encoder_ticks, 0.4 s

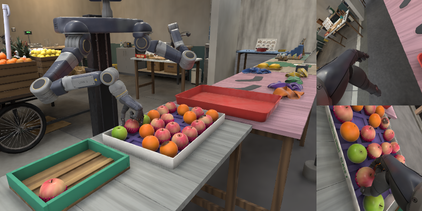R joints 58 54 -88 105 58 -71 -13, 446 -148 859, -3 -15 -99, 59 80 -14, 40, tips 15 9 124, 16 85 125, 6 44 70, -10 40 62, -21 39 56. L joints 42 71 55 118 -69 -97 -25, 43 578 1069, 0 0 -100, 50 -87 1, 96, tips 15 12 123, 21 -106 124, 4 -106 125, -13 -107 122, -28 -104 102. Torso joints 573. Base. Camera 1243 -681 1257, -72 62 -31, 66 75 -1
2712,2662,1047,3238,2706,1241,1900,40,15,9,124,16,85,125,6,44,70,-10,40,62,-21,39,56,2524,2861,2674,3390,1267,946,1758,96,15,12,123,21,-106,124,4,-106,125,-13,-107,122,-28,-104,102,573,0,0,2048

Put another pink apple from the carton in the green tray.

2704,2756,1170,3276,2758,1149,2032,25,16,29,122,16,65,123,6,44,66,-10,40,58,-21,39,53,2525,2863,2672,3390,1265,945,1757,96,15,12,123,21,-106,124,4,-106,125,-13,-107,122,-28,-104,102,572,0,0,2048
